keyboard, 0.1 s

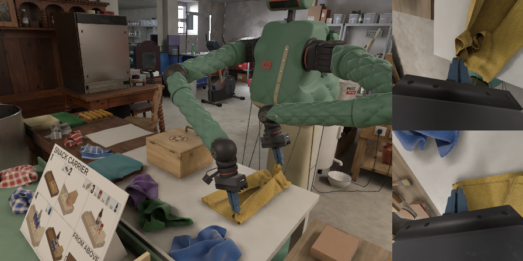R 150 563 755, 23 94 -26, -61 35 71, 3. L 364 498 983, 27 93 -26, -67 38 64, 3. Camera 616, 1 35 94, 100 -2 0

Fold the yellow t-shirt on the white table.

R> d3 r1 s3 i1 x3 L> d8 r1 s8 i1 e1 x3
